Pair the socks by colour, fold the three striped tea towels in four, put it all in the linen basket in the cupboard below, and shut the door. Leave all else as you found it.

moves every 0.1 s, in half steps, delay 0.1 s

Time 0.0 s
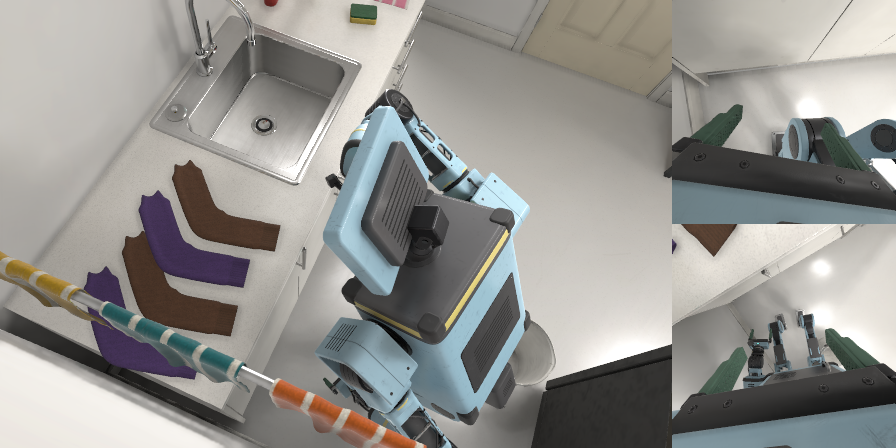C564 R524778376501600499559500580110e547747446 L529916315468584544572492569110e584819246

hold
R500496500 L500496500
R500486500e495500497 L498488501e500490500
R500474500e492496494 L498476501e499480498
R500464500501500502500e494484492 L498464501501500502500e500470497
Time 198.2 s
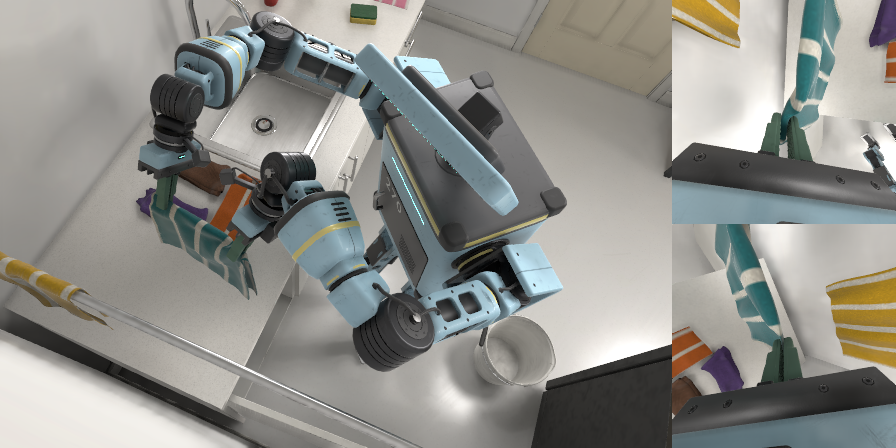C564 R425723357480581445455442432002e471702451 L462723333456581461545557569011e530685291

R478576448503488500500 L488576463500486497500
R478576445502488499500 L488576463500486497500e490532485
R480576447502488499500 L489576465500488497500e490532488
R479576450500490500500 L489576465502488496500e489536486
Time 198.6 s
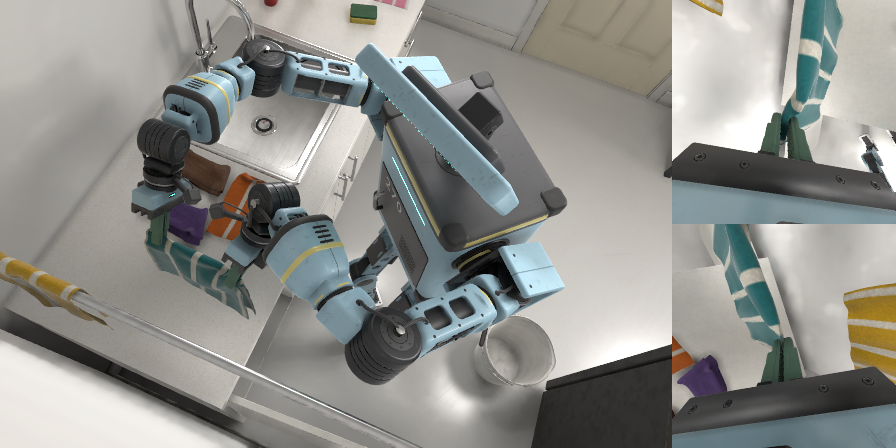C564 R421740345487582445462444427002e469710439 L459740325462582457538557573011e528693287

R479578450501490502500 L489578465502486496500e487540487
R481576451503490500500 L488574466500486497500e487538490
R485556460502490499500 L490556472500490497500e492530494
R488540473500494500500 L495540481502494499500e496522495
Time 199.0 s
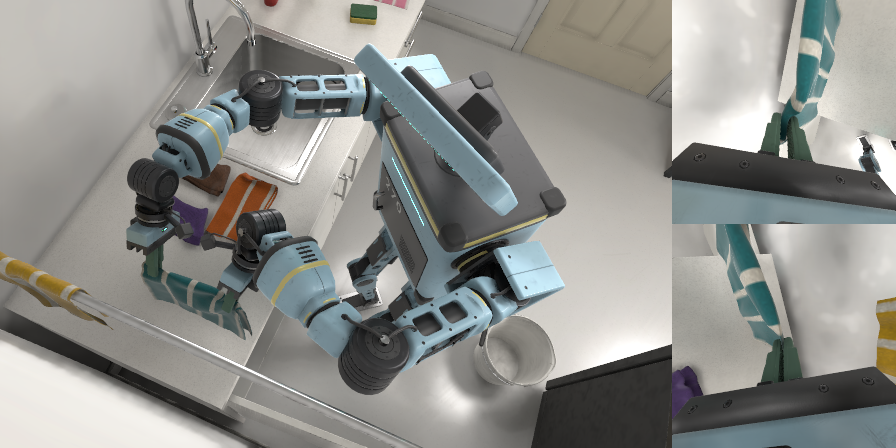C564 R417756335492583445467445423002e469719425 L457755317469583454533555577011e525701285

R495516488 L499520493500496500500
R500508497
hold
hold
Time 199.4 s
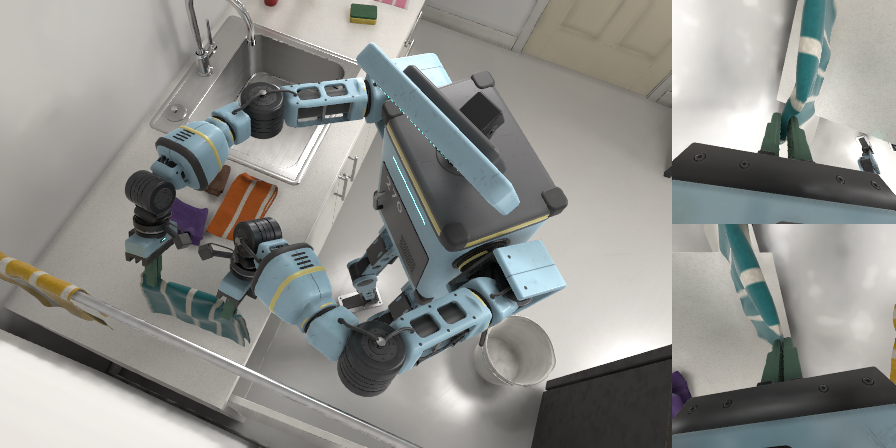C564 R416758333492583444468445423002e470720422 L457758317469583453532555577011e525702285

R500500500
hold
hold
R500500500500498500500 L503502500
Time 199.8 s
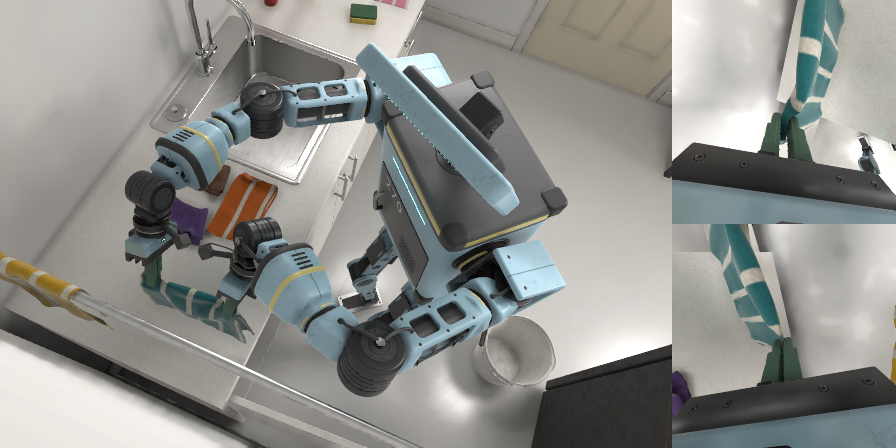C564 R416758333492583444468445423002e470720423 L457758317469583454532555577011e525702285

R500500500
R500500500
hold
hold
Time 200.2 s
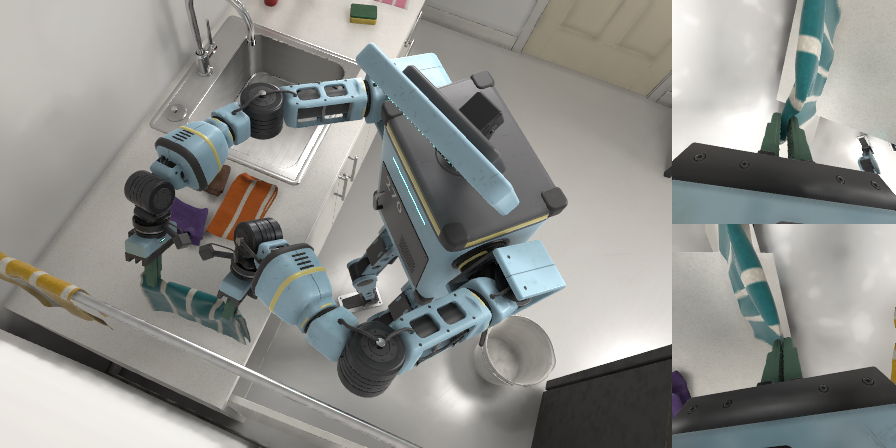C564 R416758333492583444469445423002e470720422 L457758316469583454532555577011e525702285

hold
hold
hold
hold
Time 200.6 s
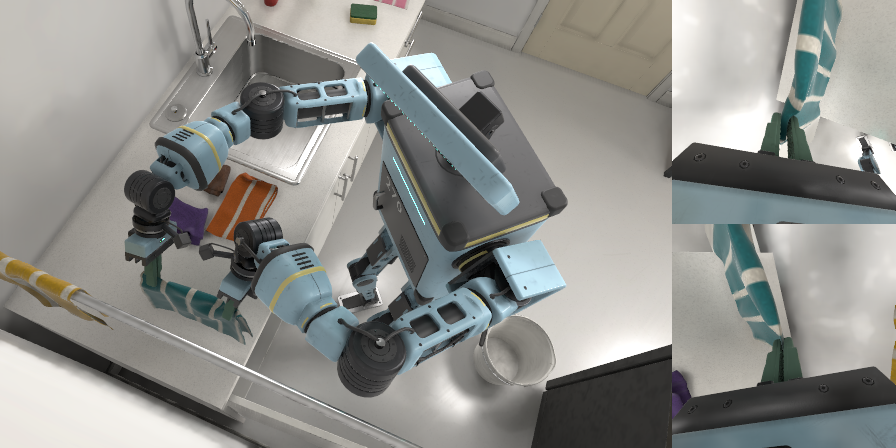C564 R416758333492583444469445423002e470720422 L457758317469583454532555577011e525702285

hold
hold
hold
hold
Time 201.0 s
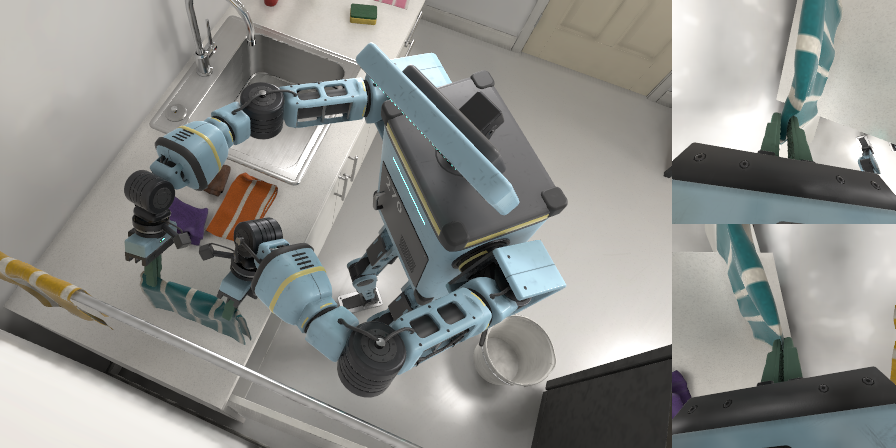C564 R416758333492583444469445423002e470720422 L457758317469583454532555577011e525702285

hold
hold
hold
hold
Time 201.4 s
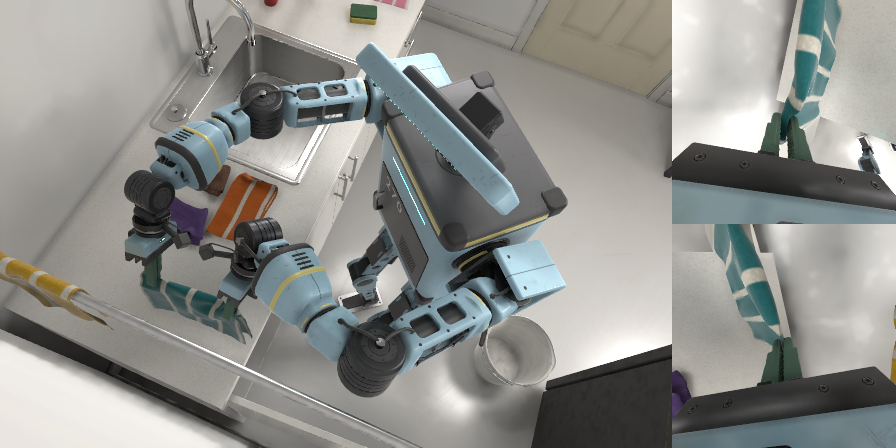C564 R416758333492583444469445423002e470720422 L457758317469583454532555577011e525702285

hold
hold
hold
hold
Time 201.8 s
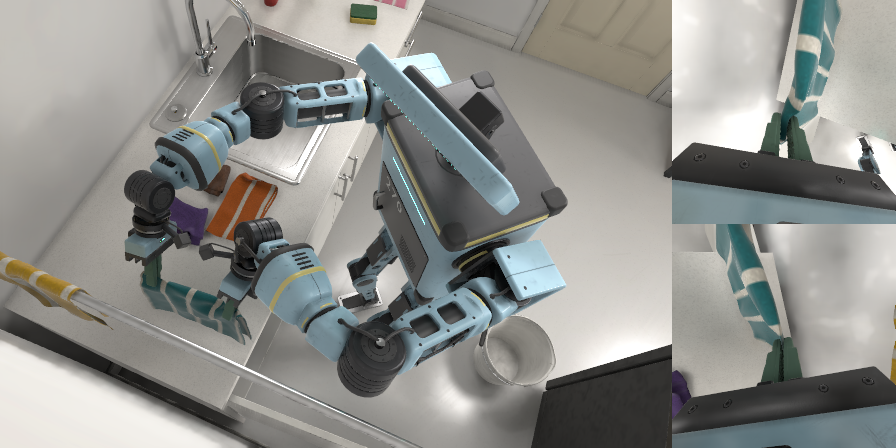C564 R416758333492583444469445423002e470720422 L457758317469583454532555577011e525702285

hold
hold
R498514501503500500500 L498514501503500500500
R498532504504500499500 L498530504
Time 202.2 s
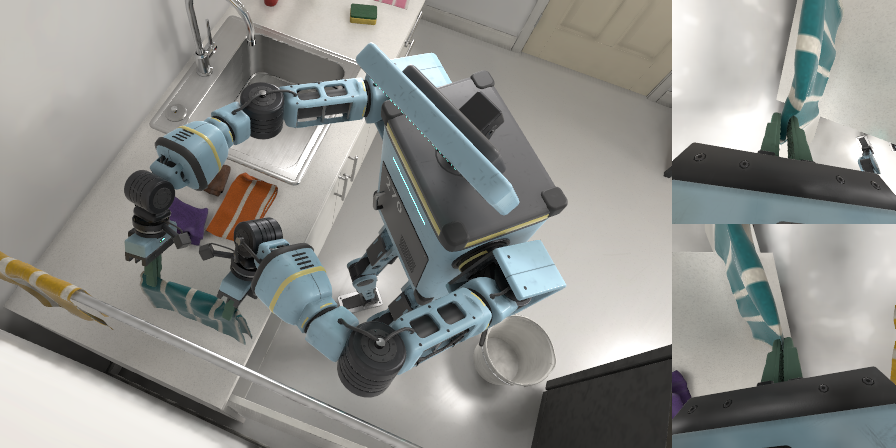C564 R416759333492583445469445422002e470721422 L457759317469583454532554578011e525703285

R499550506504500499500 L499546506504502499500
R500556510504500499500 L500556513506502501500
R503558516505500496500 L503558516506500501500
R505554519505500496500e494518518 L505552519504500499500
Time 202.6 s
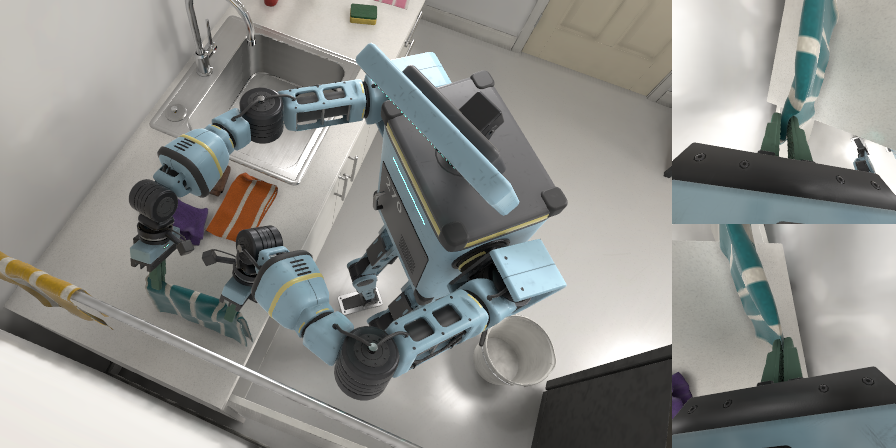C564 R416771335494585448468449420002e469726423 L457771319469585457532552579011e523709284

R508550525504500499500 L509548524504502499500e491520508
R510548531 L513548528504500499500e489518512
R514542535 L515544537
R516548541503500497500 L517548543502500499500
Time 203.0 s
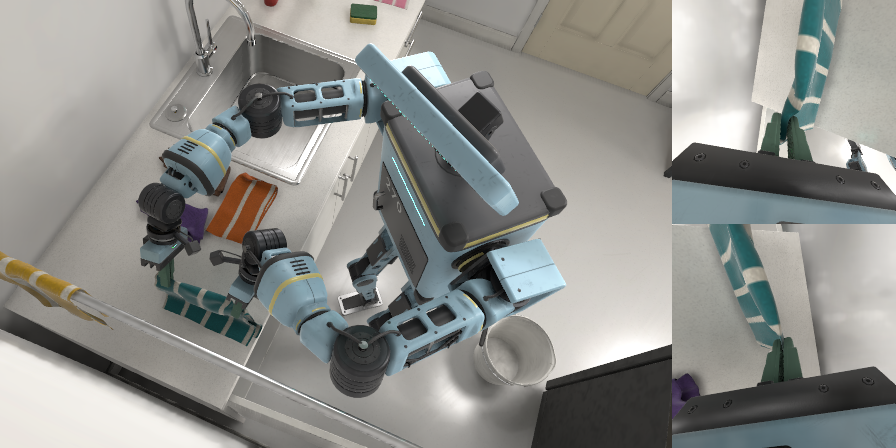C564 R419782342494586450467451419002e467730432 L459781325470586460533549581011e520714287

R517542546 L517542546502500499500
R518542547 L518540544
R518544544502500499500 L518542544502500499500
R517542543 L518542544
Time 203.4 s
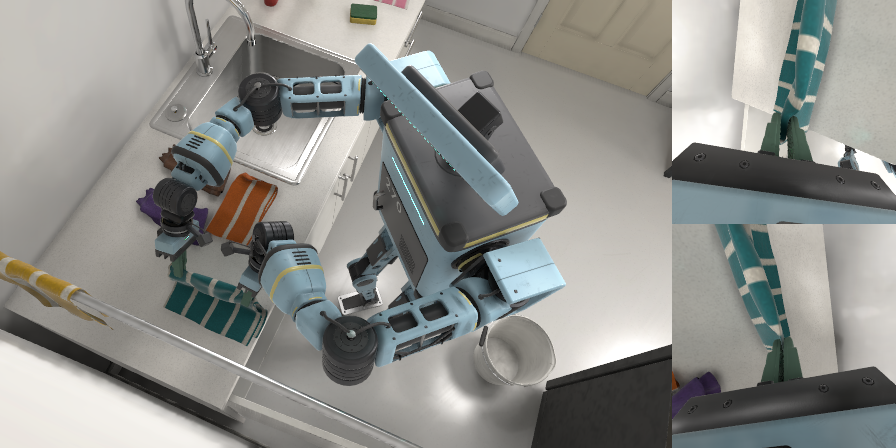C564 R423791352495587451467452419002e467734443 L463791335470587460533548581011e517720293

R516542541 L516542541503500500500
R516540541e503510542 L516542541
R516542541 L516542541
R514540543 L516540541
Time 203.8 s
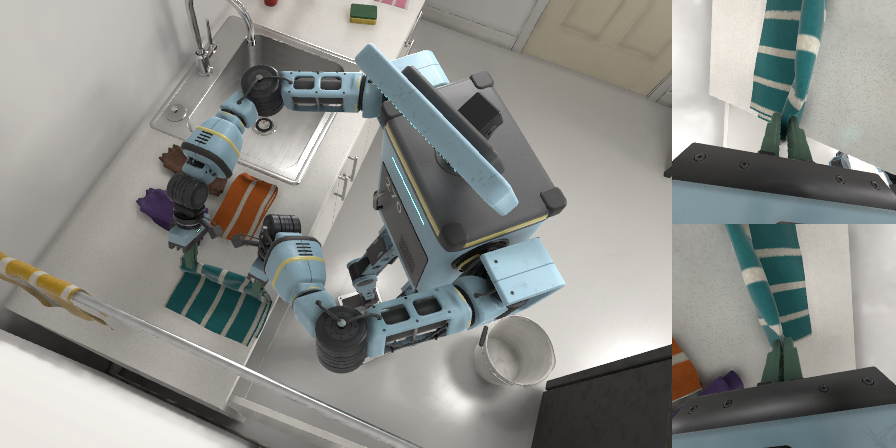C564 R426800361495587451467452419002e468737453 L467800344470587461533547582011e514726299

R517542543502500499500 L519540542e489522537
R517538543 L517538543
R516536544 L518538544
R517538543 L517536543
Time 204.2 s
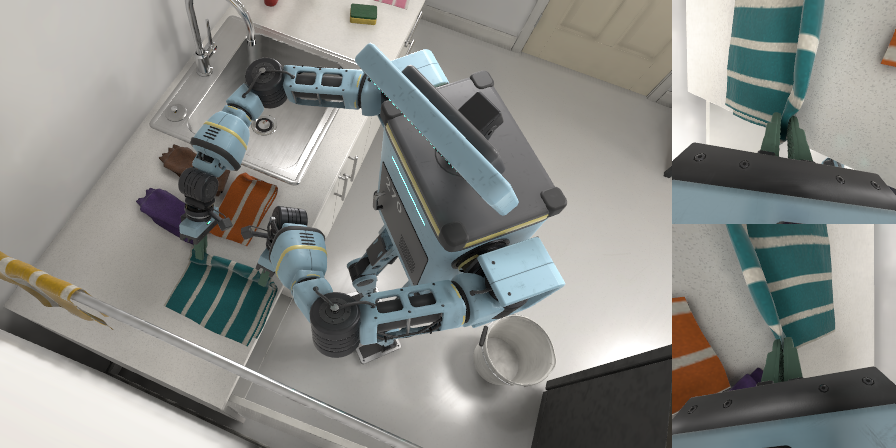C564 R430809371495587451466453419002e470741462 L471808354470587461533547582011e512732308

R512530534 L514528535
R509518524 L509518524
R505508512 L506510511
R503502503501500502500
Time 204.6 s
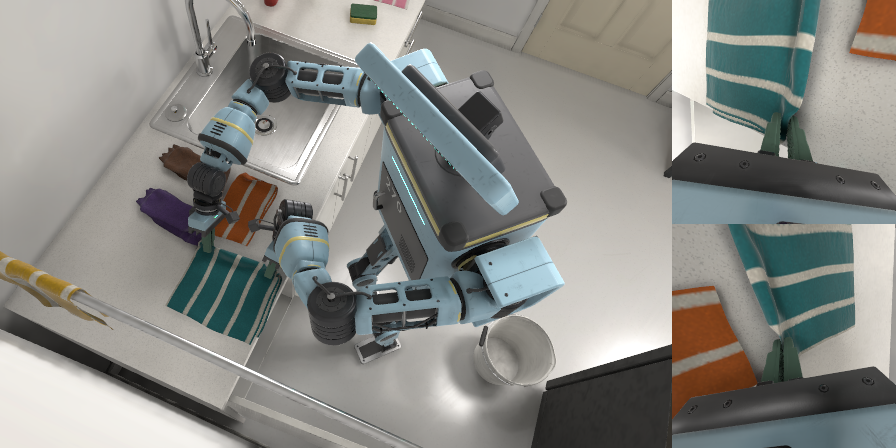C564 R433813376495587451466453419002e472743467 L473813359470587461533547582011e511735313

L500500500
hold
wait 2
R500502500
R501504502 L501498502
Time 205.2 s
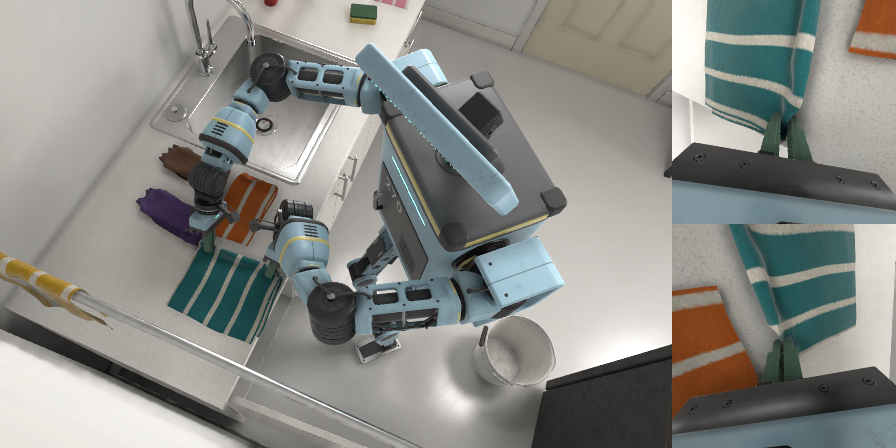C564 R433813376495587452467453418002e472743467 L473813359470587461533547582011e511735313

hold
hold
hold
R501500502500500500510 L501500502
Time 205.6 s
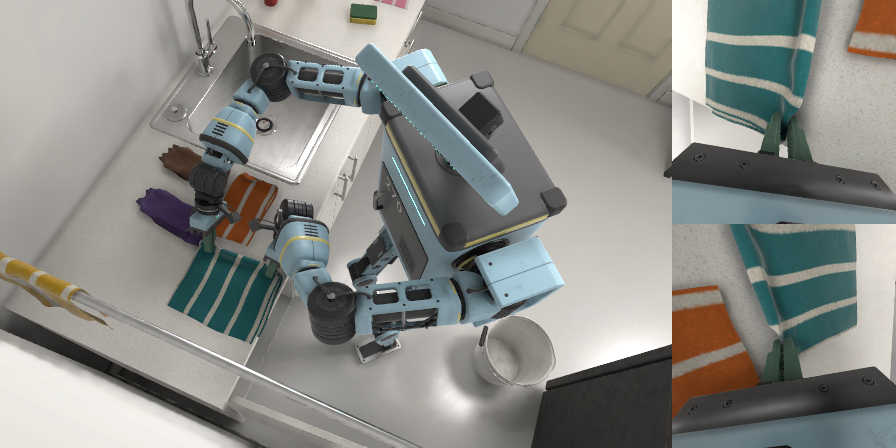C564 R433814376495587452467453418002e472743467 L473813360470587461533547582011e511735313

R504500505500500500515 L502500506500500500510
R502500506 L504500507
R502500506500500500508 L502500506500500500516
R502500506 L502502506
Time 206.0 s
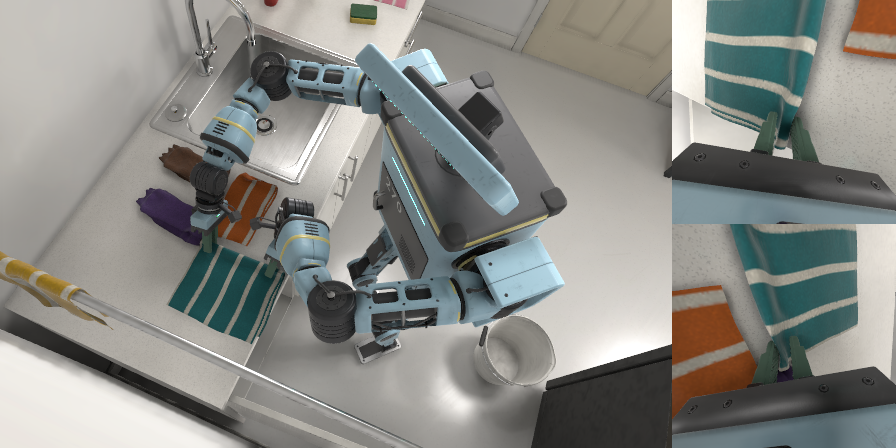C564 R433813377494587452467453418026e472743468 L474812360470587461533548582030e511735313

R504496507500500500506 L505502512502502499506
R503476510e500482513 L507480515
R505452512500500500508e500470518 L510458518502500499507
R505438512499502498500e502468519 L505442512500502500500
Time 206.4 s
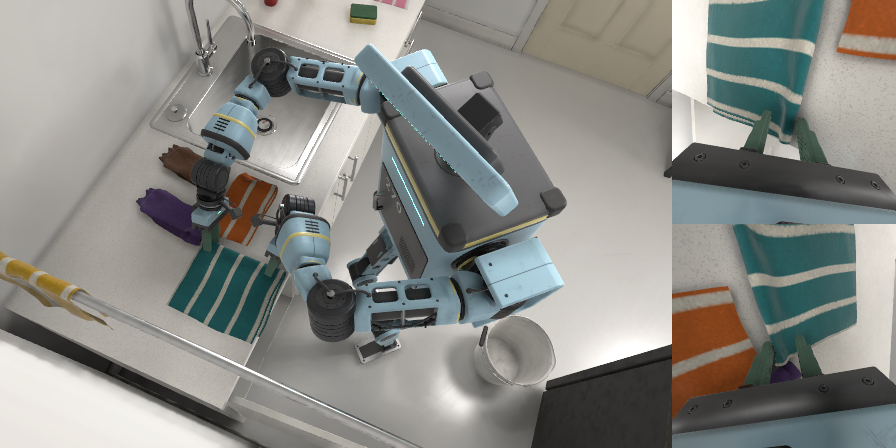C564 R434808379494587452467453418040e472739471 L475807363470587462533547582040e511733314

R505446509500506497500 L504448507500508497500
R503466503502516493500 L500468503502518493500
R503490500502526490500 L494490499504526492500
R503496497503532487500 L492498496505530491500
